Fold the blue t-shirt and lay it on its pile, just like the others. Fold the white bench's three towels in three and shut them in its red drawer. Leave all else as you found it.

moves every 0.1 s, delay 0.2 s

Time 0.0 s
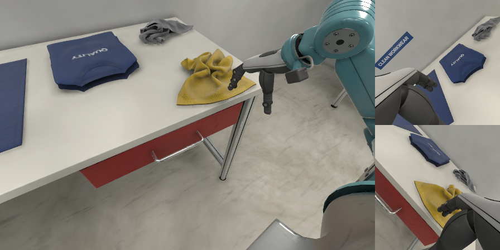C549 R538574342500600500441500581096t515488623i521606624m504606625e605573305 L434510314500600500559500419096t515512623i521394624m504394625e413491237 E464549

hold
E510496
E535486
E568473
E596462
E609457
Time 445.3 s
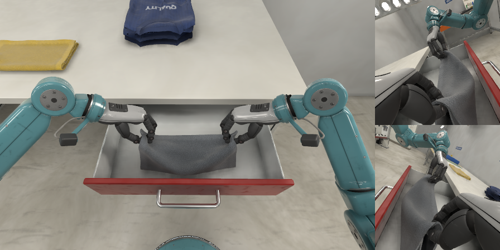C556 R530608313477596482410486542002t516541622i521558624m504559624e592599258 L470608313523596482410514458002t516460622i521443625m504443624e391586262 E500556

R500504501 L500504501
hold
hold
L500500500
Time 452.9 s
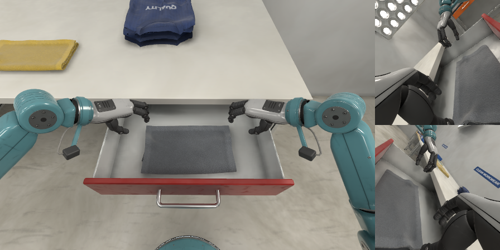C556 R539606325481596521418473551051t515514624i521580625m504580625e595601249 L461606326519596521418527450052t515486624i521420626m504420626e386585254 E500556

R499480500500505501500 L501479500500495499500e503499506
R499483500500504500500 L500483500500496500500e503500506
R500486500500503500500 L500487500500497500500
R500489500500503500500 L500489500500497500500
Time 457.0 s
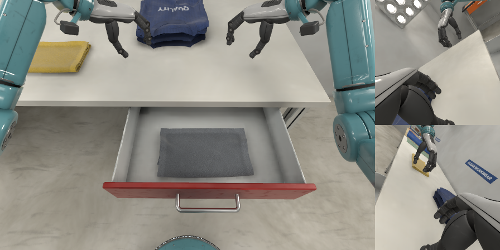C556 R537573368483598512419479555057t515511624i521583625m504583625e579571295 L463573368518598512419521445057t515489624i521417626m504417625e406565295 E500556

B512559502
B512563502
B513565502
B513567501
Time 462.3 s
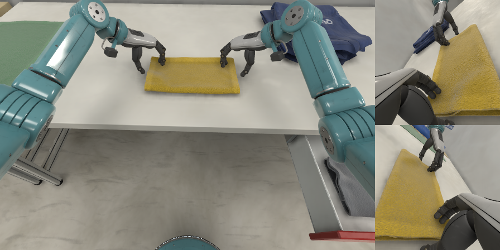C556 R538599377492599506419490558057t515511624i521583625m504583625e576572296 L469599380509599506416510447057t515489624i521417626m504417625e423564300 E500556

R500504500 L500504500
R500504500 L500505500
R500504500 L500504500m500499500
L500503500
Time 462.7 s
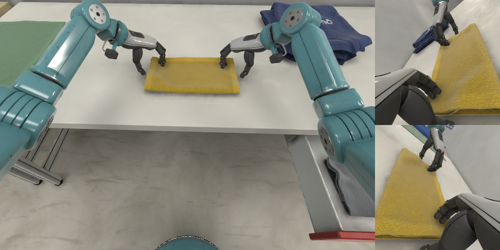C556 R538600377492599506419490558057t515511624i521583625m504583625e576573295 L469600380509599506416511447057t515489624i521417626m504417625e424565300 E500556

R500503500m501500500
Ri499500500 Li500499499
Lm501499500
hold
Rt500502500i500498500m500498500 Lt500498500i500502500m500502500
R500502500t500504500i500497500m500499500 Lt500495500i500504501m500502500
R500502501500500500500t500509499i500494500m500497500 L501501500500500500500t500490499i500507500m500503500
R499502501500500501500t501514499i500491500m500495500 L501501501500500499500t501486499i499510500m500505500
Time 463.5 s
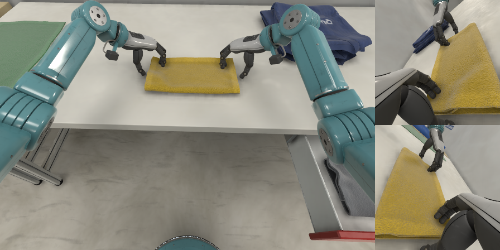C556 R538600377491599507419489558057t515511624i521583625m504583625e576573295 L469601380509599506416511447058t515489624i521417625m504417625e424565300 E500556

R499502501i500491500m500495500 L501502501m500505500
R499502501500500501500t501511499i500489499m500494500 L502501502500500499500t501488498i499511499m500507499
R499502502t499497501i500497500m500497501 L502501502t500489498i500511498m500508499
R499502502t499496501m500500501 L501502501501500500500t500491498i500511498m500508499
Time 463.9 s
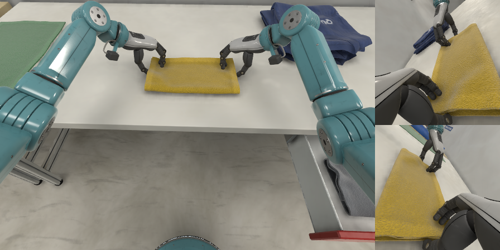C556 R537600378490599507419488558040t516523624i521578625m504579625e576573295 L469601381510599507416512447040t516477624i521424625m504421625e424566299 E500556

R499502501501500500500t499502500i500495500m500498500 L501502501501500499500t500494499i500508499m500507500
R498502501501500501500t500512498i500491499m500496499 L501502502i500506500m500506500
R498502502501500501500t501516497i499489498m500495499 L501501502500500499500t500497500i500505500m500505500
R499502502501500501500t501513497i499489498m500494499 L501501502501500499500i500505499m500505499
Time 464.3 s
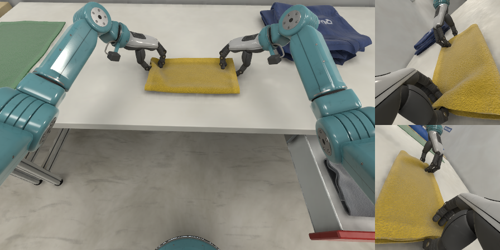C556 R536600378489599508419486558038t515523624i521574625m504577625e576573295 L470601381512599508416514447021t516466622i521433624m504429624e424566299 E500556

R499502501501501501500t501509498i499490498m500495500 L501502501501500499500t500497500i500505499
R499502501501501502500t500506498i500492498m500495499 L501502501501500498500m500504500
R499502502501500502500t500505499i500493499m500495500 L501502502501500498500t500496499i500504499
R499502502501500502500m500495499 L501502502502500498500t501493498i500506499m500504500
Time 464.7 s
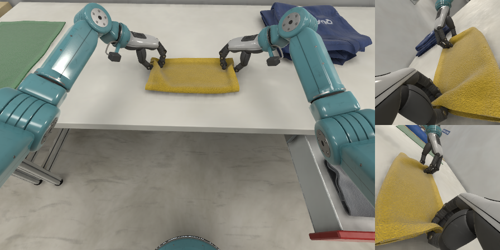C556 R535600379486598510420483558014t516538621i520564624m504570625e575574295 L472600382514599509417517447014t516464622i521437624m504434624e425566299 E500556

R499502501502500502500t500504499i500495499 L501502501502500497500t501493498i500506499m500504499
R499503501502500503500t501505499i500494499m500496500 L501502501502500497500t501493498
R499502502502500504500 L501502501502500496500i499506498m500503499
R498502501503500504500t501505499m500497500 L502502502503500495500
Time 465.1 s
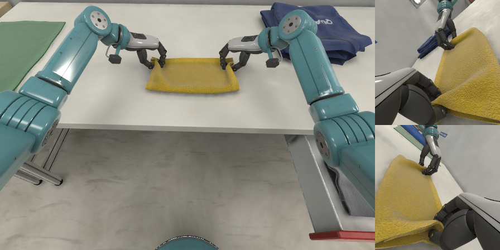C556 R535601380483598513421478557008t516541621i521561624m504566624e575575294 L472601382519598512417522448008t515461622i521440624m504437624e425568299 E500556

R498503501504500505500t501506498i500494498m500497499 L501502502503500495500t501494498m500503500
R499503501504500506500t501507498m500497499 L502502501504500494500
R499502501505500507500i500494498 L502502501504500493500t501493498
R499502501504500506500 L501503501503500494500i500506498
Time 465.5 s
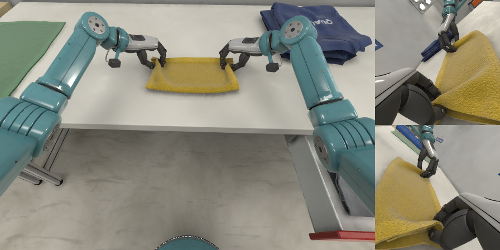C556 R534601380476595518423470556005t516541622i521559624m504563624e576578292 L473601383525595516419530449006t515461621i520441624m504439624e424571297 E500556

R499502501502500504500i499493498m500498500 L500502501503500496500m500502499
R499502501501500502500 L500502500i500507498
Rm500498500
Rt501507498
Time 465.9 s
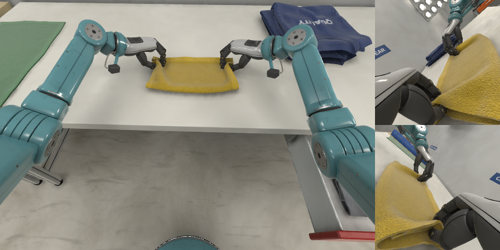C556 R533601381469593522425462554004t516542622i521560624m504563624e576580291 L474601383532593520422538451005t515460621i521441624m504439624e423573296 E500556

Ri500492498m500498500
hold
Rt501508497m500497499
Ri500491497
Rm500497499
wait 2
R500501500 L501500500
R500498499 L501498499
R500495499 L500495499
R500493498 L500492499
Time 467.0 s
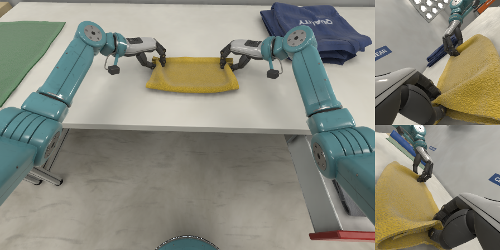C556 R533601381469592523425461554003t516542622i522559625m504561624e576580291 L474601383532592521422539451005t515460622i521441624m504439624e423574295 E500556

R499489498 L500489498
R500487498 L500487498
R500486498 L500486498
R500487498 L500487498
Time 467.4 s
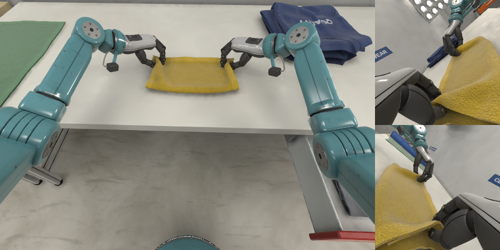C556 R533598380469592522425462554003t516542622i522559625m504561624e576580290 L474598383532592521422538451006t515460622i521441624m504439624e422573295 E500556

R500489498 L500489498
R500491498 L500491498
R500493499 L500493498
R500495499 L500495499
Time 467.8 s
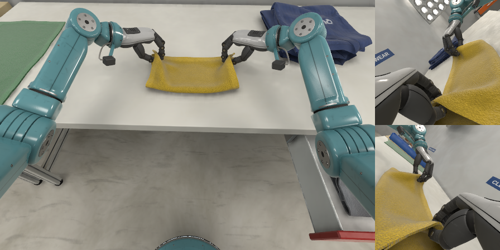C556 R533592379469592522425462554003t516542622i522559625m504561624e578579291 L474592382532592521422538451006t515461622i521441624m504439624e421572295 E500556

R500497500
hold
hold
hold
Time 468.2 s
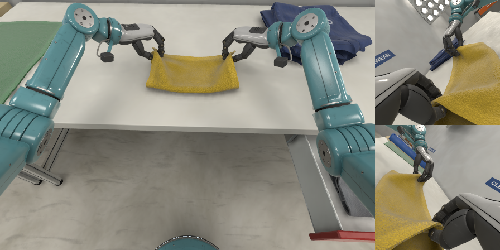C556 R533590378469592522425462554003t516542622i522559625m504561624e578579291 L474590381532592521422538451006t515461622i521441624m504439624e420572295 E500556

hold
R500497499 L500497498
R500494497 L500494497
R500492496 L499492496
R500491496500499500500 L499491495
R500488495 L499488493
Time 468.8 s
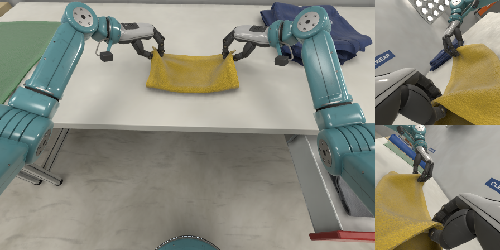C556 R533589378469592522425462554003t516542622i522559625m504561624e578579291 L474589381532592521422538451006t515461622i521441624m504439624e420572295 E500556

R500485493 L500485492499501500500
R500483491 L500483490
R500481489499499499500 L499481488500501500500e489495499
R500479488 L499480486499501500500t501493498
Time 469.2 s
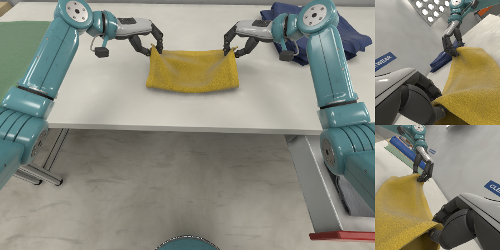C556 R533583375469592522425462553003t516542622i522559625m504561624e580578291 L474583378532593520421538451006t515461622i521441624m504439624e417571295 E500556

R500478487498499499500 L499478486498502501500
R501479485497498500500 L500478485497502501500m500503500
R500479485496498500500 L499479484496502501500
R499481485495498499500 L499481484496502501500t501492498m500503499
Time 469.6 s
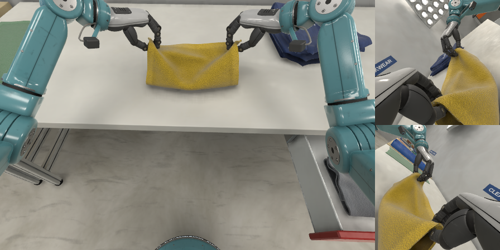C556 R533575371470593521424463553003t516542622i522559625m504561624e581576292 L473576372532593518420537452005t515460622i521441624m504439624e414569294 E500556

R499482485495498499500 L499482485496502501500i500508498m500503499
R500485486496498499500 L500484487496502501500
R500487487497498500500 L500486488496501500500t501491497m500504499
R499489490497499500500 L500489490497501500500i499509497
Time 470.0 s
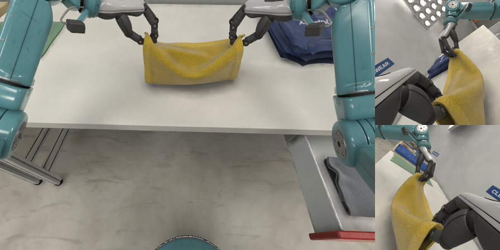C556 R533566363470595513422468553003t516542622i522559625m504561624e583572293 L473566365531595512418532452005t515460622i521441625m504440624e411565295 E500556

R499491491498499500500 L499492491498501501500
R499493493498499500500 L500493493498501501500
R500495494 L500495494
R500497497 L500497497
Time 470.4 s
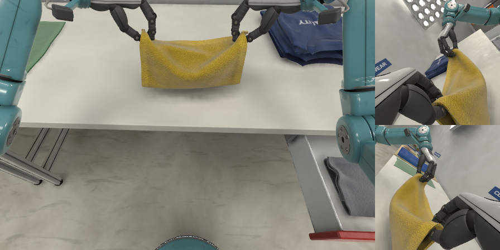C556 R533562359470595509421470553003t516542622i522559625m504561624e584571294 L473562360530595508417530452005t515461623i521441625m504441625e410563296 E500556

hold
hold
hold
hold
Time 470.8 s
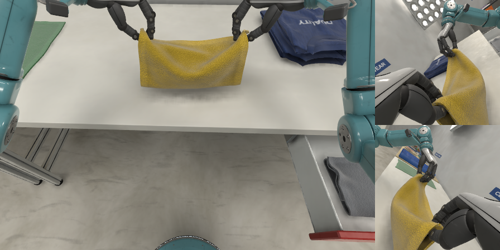C556 R533561357470595508421470553003t516542622i522559625m504561624e584571294 L473561359530595507417529452005t515461623i521441625m504441625e410563296 E500556

hold
L501499499
hold
hold
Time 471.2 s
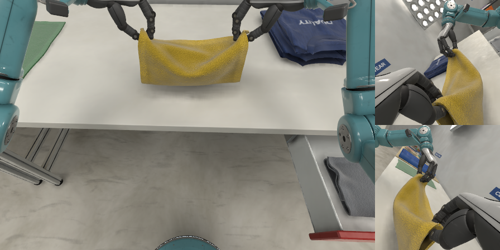C556 R533561357470595508420470553003t516542622i522559625m504561624e584571294 L473561359530595507417529452005t515461623i521441625m504441625e410563296 E500556

hold
hold
hold
hold
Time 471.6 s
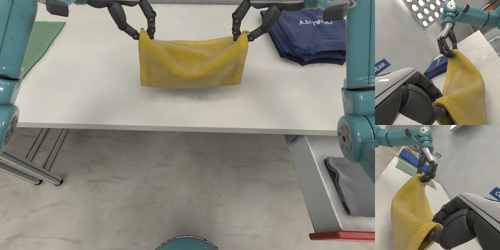C556 R533561357470595508420470553003t516542622i522559625m504561624e584571294 L473561359530595507417529452005t515461623i521441625m504441625e410563296 E500556

hold
hold
hold
B500499500
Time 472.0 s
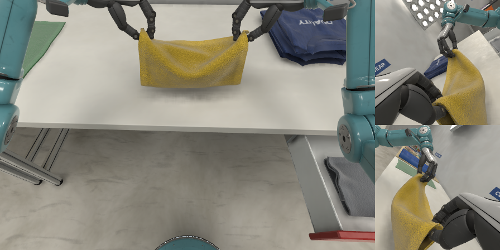C556 R533561357470595508420470553003t516542622i522559625m504561624e584571294 L473561359530595507417529452005t515461623i521441625m504441625e410563296 E500556

B499496500
B498489500
B496482499
B495475499
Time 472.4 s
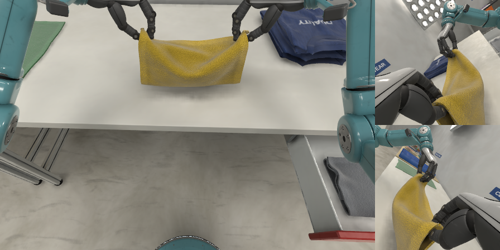C556 R533561357470595508420470553003t516542622i522559625m504561624e584571294 L473561359530595507417529452005t515461623i521441625m504441625e410563296 E500556

B493468499
B492461498
B491456498
B490451498
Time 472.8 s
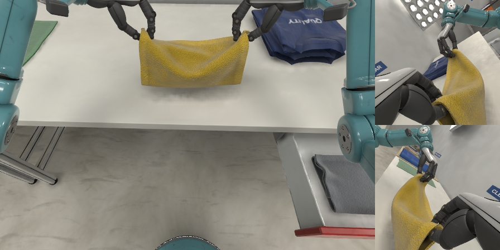C556 R533561357470595508420471553003t516542622i522559625m504561624e584571294 L473561359530595507417529452005t515461623i521441625m504441625e410563296 E500556

B489446498
B488441498
Li500509497 B487437497
B486435497
